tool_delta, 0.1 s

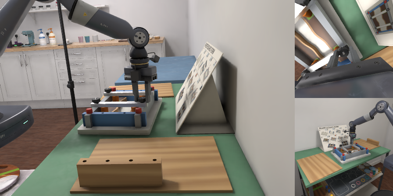R -38 282 950, -1 100 0, 89 1 -45, 37. Base. Camera 379, -2 28 96, 100 7 0

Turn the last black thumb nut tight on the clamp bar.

R500500500500500447500 B500500500
